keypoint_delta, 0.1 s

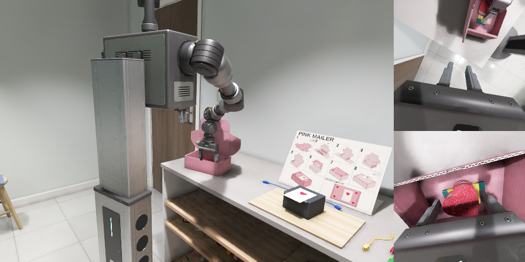R 77 495 1389, 0 100 0, -84 0 54, 91. L -82 286 1593, 15 98 -9, -54 1 -84, 30. Base. Camera 542, 0 22 98, 100 -2 0

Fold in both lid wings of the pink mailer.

R501472500500500500500500500 L500500500 B500500500
